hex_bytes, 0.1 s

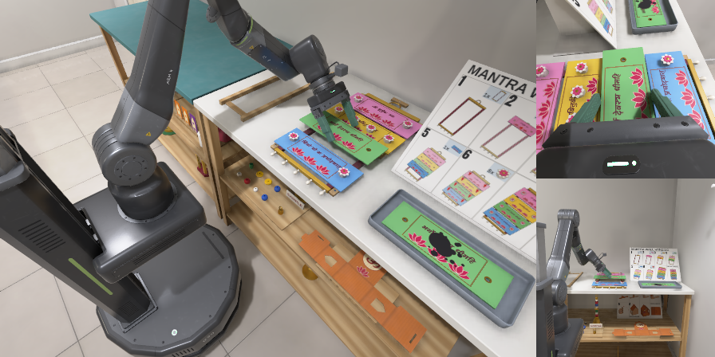R 216 497 620, 46 71 -54, -76 0 -65, 92. Base. Camera 551, 1 75 66, 100 -1 0

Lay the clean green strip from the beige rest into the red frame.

7F77FC80D80080080040D800800800
